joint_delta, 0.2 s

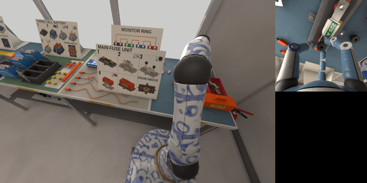R joints -25 31 -45 82 21 76 164, 553 -46 63, 0 -1 -100, -100 8 0, 32, tips 0 -23 146, 24 5 146, -17 17 146. Torso joints 374. Base. Camera 13 166 541, 60 13 -79, 21 -98 0

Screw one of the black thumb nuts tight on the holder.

R502497501492496510493511t500493501i502509501m494499501 B500500500
